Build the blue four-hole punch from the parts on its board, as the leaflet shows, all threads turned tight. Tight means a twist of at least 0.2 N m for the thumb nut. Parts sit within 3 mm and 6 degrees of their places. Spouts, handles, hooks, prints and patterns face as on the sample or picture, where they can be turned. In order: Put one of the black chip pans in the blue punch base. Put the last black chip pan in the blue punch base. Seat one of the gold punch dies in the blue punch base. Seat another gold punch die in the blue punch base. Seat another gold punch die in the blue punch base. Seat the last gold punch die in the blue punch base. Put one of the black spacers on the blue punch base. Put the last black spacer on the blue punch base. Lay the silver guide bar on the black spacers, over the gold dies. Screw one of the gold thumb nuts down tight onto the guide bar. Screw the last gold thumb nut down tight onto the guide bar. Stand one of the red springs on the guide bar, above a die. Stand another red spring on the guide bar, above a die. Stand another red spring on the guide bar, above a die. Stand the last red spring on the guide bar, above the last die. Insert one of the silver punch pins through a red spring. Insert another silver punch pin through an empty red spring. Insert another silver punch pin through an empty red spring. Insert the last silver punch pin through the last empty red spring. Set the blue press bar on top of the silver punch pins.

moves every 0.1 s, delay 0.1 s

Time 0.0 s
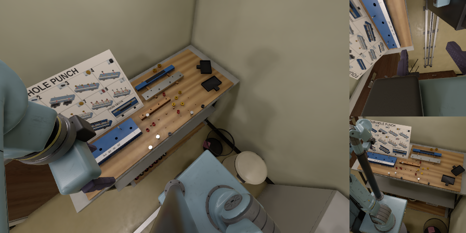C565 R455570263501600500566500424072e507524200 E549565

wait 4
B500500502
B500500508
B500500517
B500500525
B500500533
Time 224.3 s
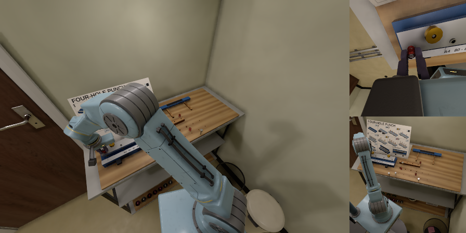C545 R410640330497600506585500552014e475545302 E488545

R500502500495500497500
hold
hold
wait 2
R500501500500500500510
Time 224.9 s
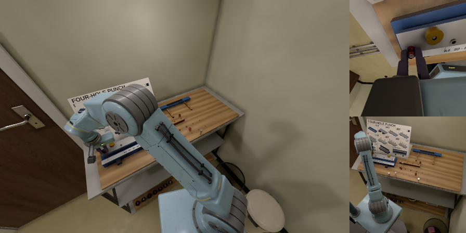C545 R410640330500600500585500552014e474548305 E488545

R500501500500500500508
hold
hold
hold
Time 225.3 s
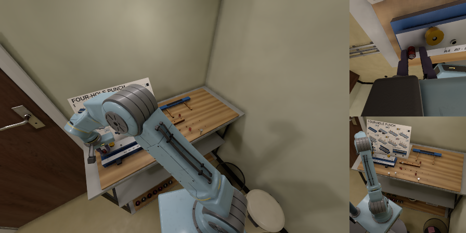C545 R410641330500600500585500552022e474548305 E488545

hold
R500499499
R499497499
R499491499
R499484500
R501470501
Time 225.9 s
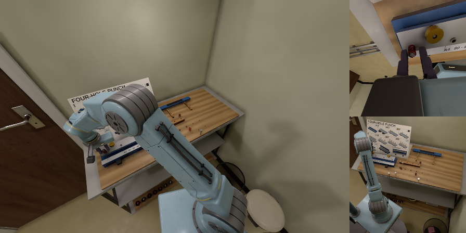C545 R410638329500600500585500552022e475547304 E488545

R505460502
R520465508
R535478515
R545493519
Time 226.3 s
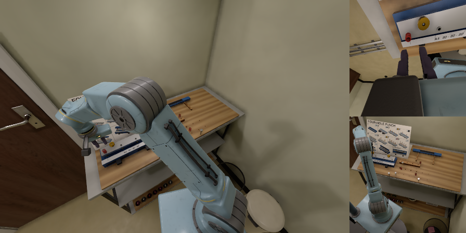C545 R413625331500600500585500552022e481541303 E488545

R547504519
R548509520
R549510520
R549510519
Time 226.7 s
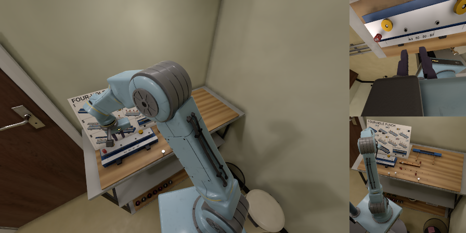C545 R434625339500600500585500552022e494534304 E488545

R548509520
R548509520
R548509520
R548510520
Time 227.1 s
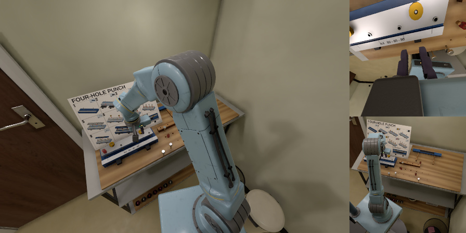C545 R455629348500600500585500552022e504530306 E488545

R548510520
R548510519
R548509519
R549509520
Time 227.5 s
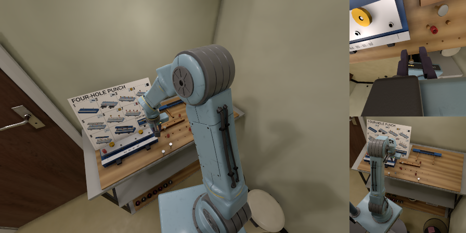C545 R479634357500600500585500552022e515528310 E488545

R548510520
R548510520
R549510520
R548509519
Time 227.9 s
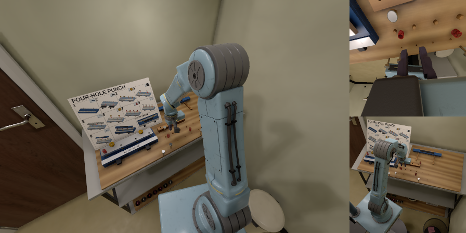C545 R500638366500600500585500552022e524529316 E488545

R545509518
R539508516
R531508513
R519508508
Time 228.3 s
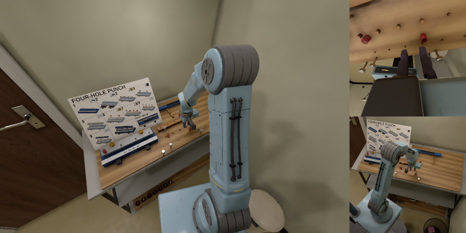C545 R517642372500600500585500552022e530531320 E488545

R508508503
hold
hold
R500500500
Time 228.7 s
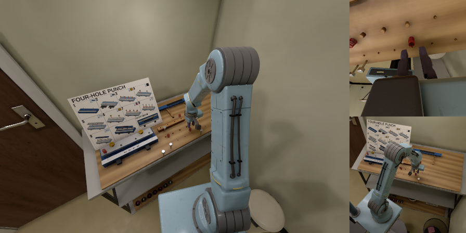C545 R522645375500600500585500552022e532532323 E488545

hold
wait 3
R499504500
R499509500
R500515500
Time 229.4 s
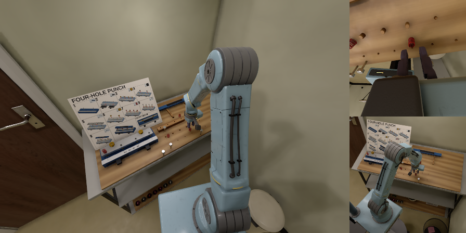C545 R522646375500600500585500552022e532533324 E488545

R501517500
R501515500
R500510500
R500506500
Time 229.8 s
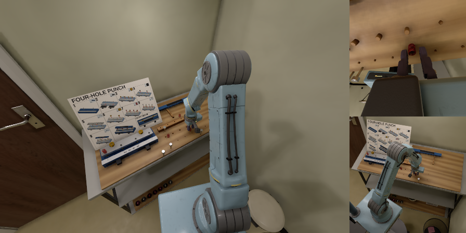C545 R522652375500600500585500552022e531536328 E488545

R500503500
hold
hold
R500500500500500500478
hold
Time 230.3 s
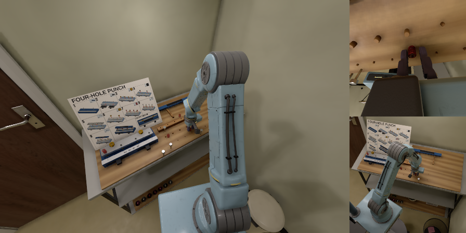C545 R522654375500600500585500552022e531537329 E488545

hold
hold
hold
hold
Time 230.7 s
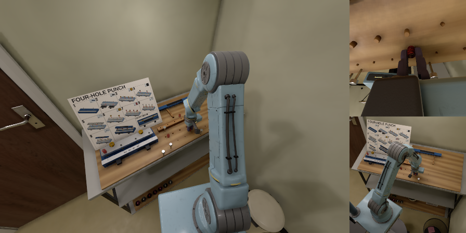C545 R522654375500600500585500552014e531537329 E488545

hold
hold
R500493500
R499485500
R494473498
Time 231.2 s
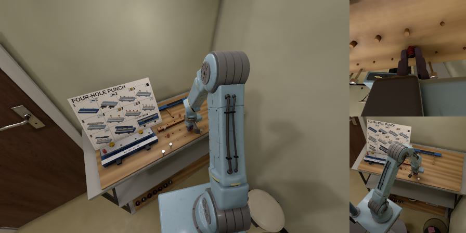C545 R522653375500600500585500552014e531536328 E488545

R486466495
R471473489
R458486485
R452495483
